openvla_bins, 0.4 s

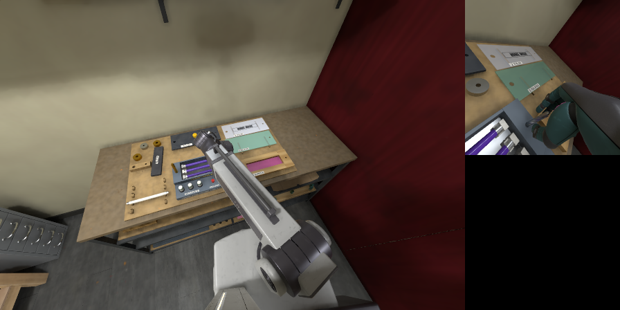R -42 -6 897, 1 59 80, 84 -43 31, 21, tips 15 30 122, 24 66 123, 6 65 123, -9 31 77, -18 32 69. Base. Camera 1658, 0 -60 -80

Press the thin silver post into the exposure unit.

129 111 105 126 127 129 56 128 128 128 128 128 128 128 128 128 128 128 128 128 128 128 128 128 128
